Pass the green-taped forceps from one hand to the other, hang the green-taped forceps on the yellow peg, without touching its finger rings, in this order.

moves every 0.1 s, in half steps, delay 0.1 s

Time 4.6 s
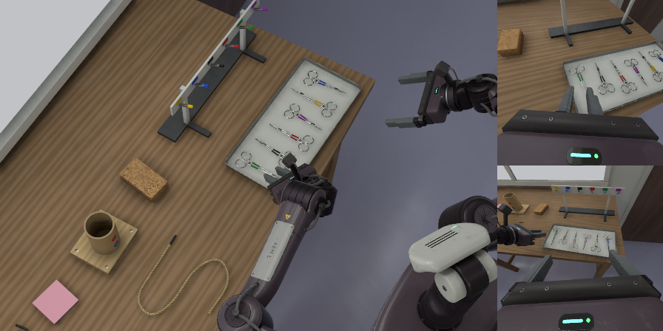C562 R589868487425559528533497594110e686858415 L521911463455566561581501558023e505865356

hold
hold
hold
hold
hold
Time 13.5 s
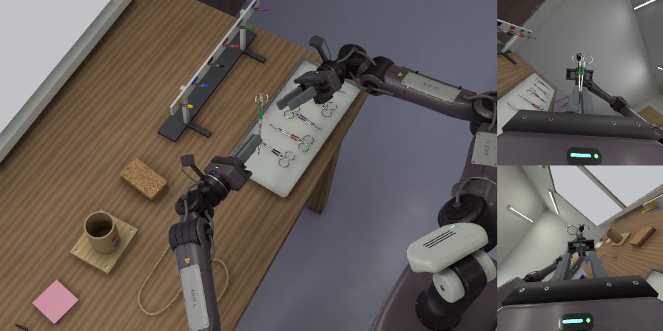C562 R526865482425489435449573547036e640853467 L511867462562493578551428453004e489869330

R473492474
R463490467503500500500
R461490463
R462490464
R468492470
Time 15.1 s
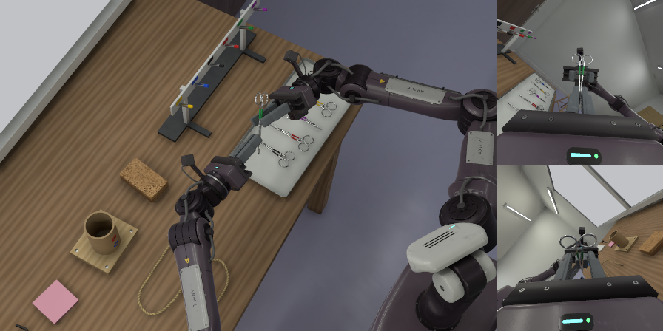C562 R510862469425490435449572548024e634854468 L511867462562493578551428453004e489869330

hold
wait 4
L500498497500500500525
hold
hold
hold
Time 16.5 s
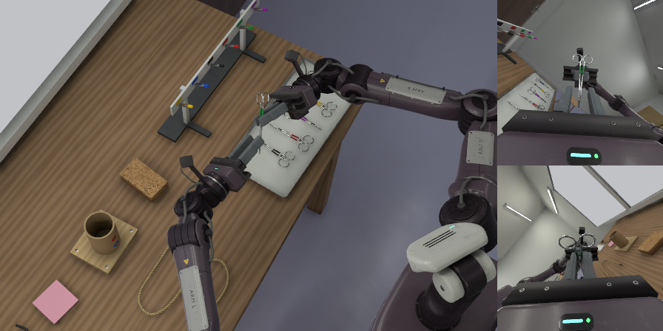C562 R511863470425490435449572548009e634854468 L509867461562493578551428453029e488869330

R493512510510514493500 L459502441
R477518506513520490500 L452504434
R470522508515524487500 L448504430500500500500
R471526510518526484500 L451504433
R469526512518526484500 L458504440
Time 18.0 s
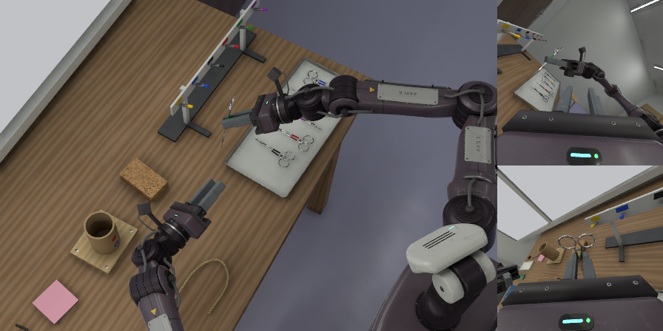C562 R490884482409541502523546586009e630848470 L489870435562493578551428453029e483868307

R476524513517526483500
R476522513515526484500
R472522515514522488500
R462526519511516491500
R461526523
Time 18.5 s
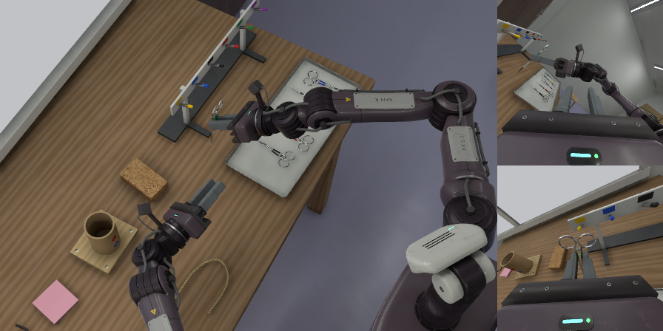C562 R483891486418550529547530583009e618850472 L489870435562493578551428453029e483868307

R466522518501502499500
R480514512
R492504503
hold
hold
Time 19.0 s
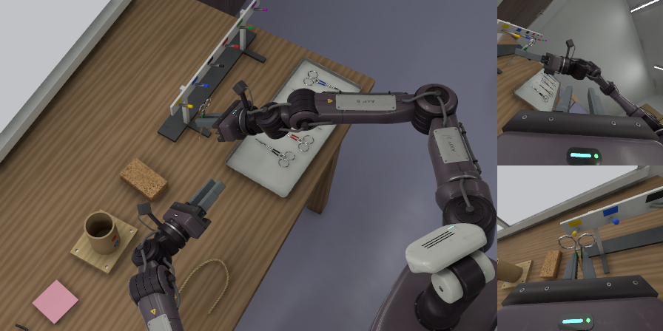C562 R476895490420551531550528582009e609852471 L489870435562493578551428453029e483868307

hold
R493504504
R486510512
R480512515500502500500
R478512515
R476512513500500500500
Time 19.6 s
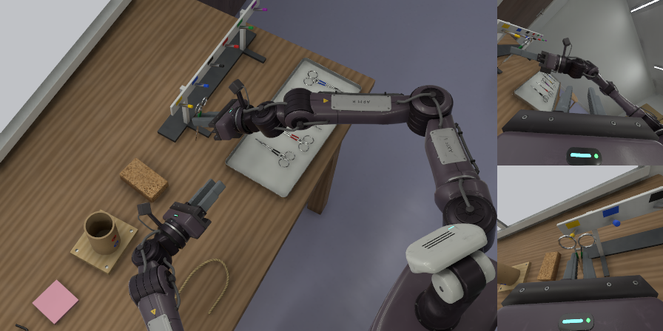C562 R473898493420551531550528582009e605853471 L489870435562493578551428453029e483868307

R478514512
R479512510
R480512512
R483510509
R489510506
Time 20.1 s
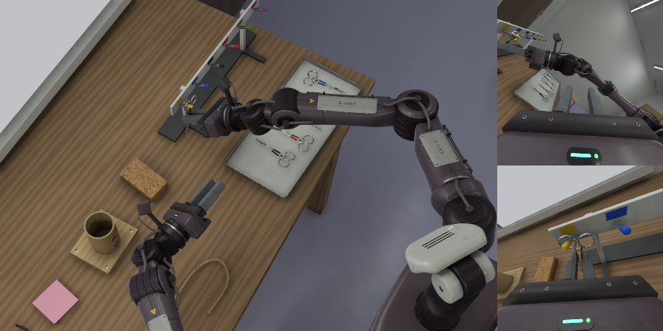C562 R466902497420551531550528582009e598855469 L489870435562493578551428453029e483868307

R493508502
R496506501
hold
R501500499
hold
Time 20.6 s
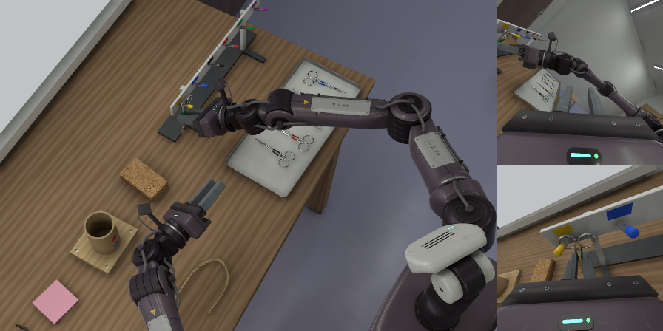C562 R464904499420551531550528582009e595856468 L489870435562493578551428453029e483868307

hold
R503498497500500500527
hold
hold
R500496497
hold
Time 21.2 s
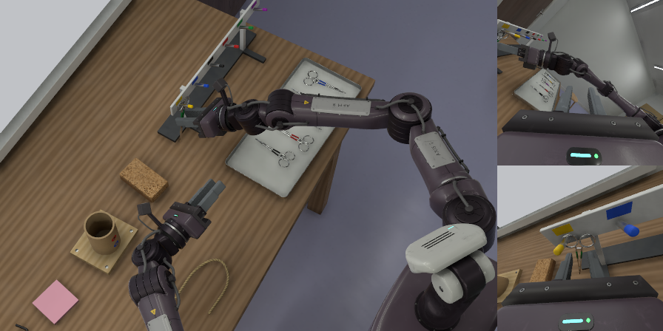C562 R464905498420551531550528582035e595857468 L489870435562493578551428453029e483868307

hold
R506496497
R518488493
R534478485
R549466481
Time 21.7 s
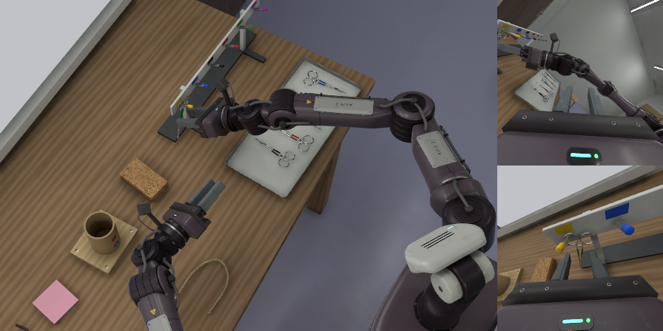C562 R467903497420551531550528582036e597856469 L489870435562493578551428453029e483868307

R559460476
R556462476
R552466478
R542472482
R531478485
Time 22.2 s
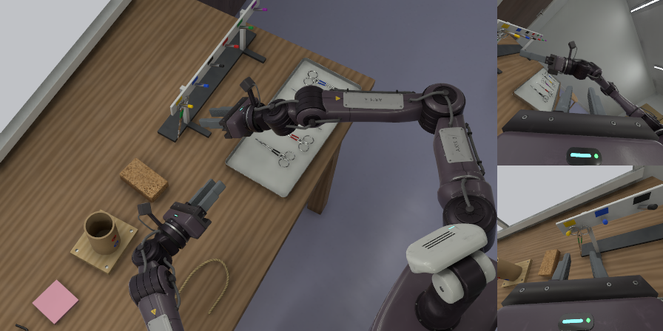C562 R481894492420551531550528582036e612852471 L489870435562493578551428453029e483868307

R517486491
hold
R500498497
hold
hold
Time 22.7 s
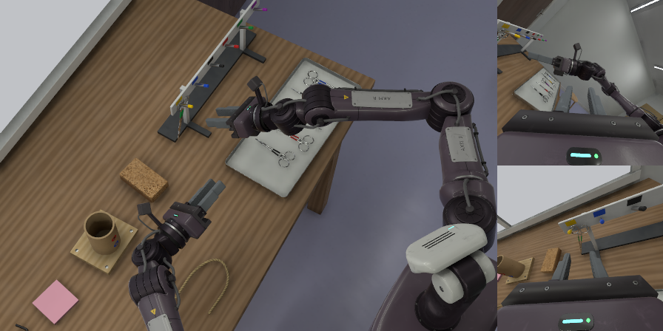C562 R484892491420551531550528582036e617851471 L489870435562493578551428453029e483868307

hold
hold
L501498496
hold
hold
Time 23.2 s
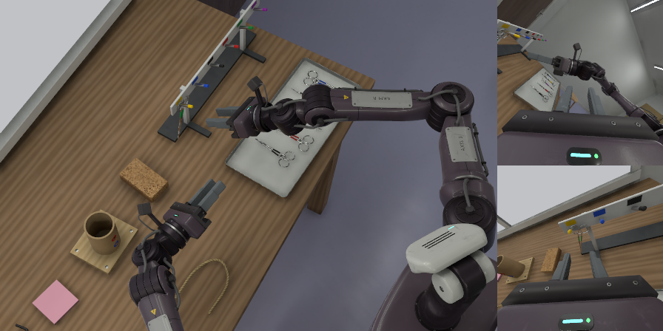C562 R484892491420551531550528582036e617851471 L489870435562493578551428453029e483868307

hold
hold
hold
hold
hold
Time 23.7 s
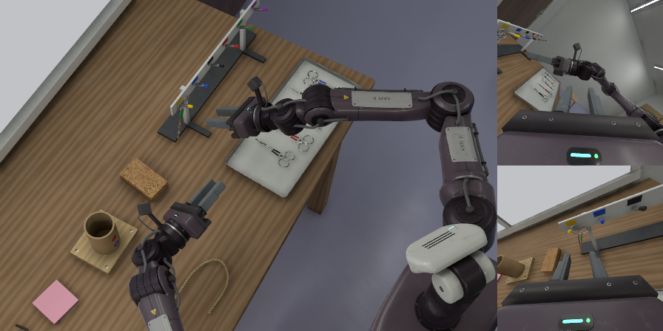C562 R484892491420551531550528582036e617851471 L489869435562493578551428453029e483868307

done
